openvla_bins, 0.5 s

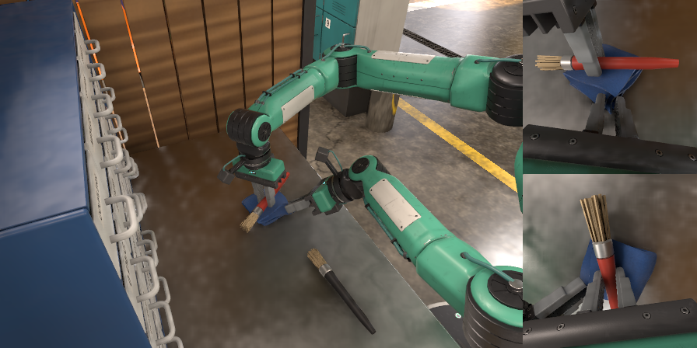R 12 62 909, 18 75 63, -83 -23 51, 17. L 76 77 914, -73 34 59, 48 -36 80, 14. Camera 673, -3 -76 -65

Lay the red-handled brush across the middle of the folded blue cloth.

130 132 131 117 130 141 18 128 127 128 128 128 128 33
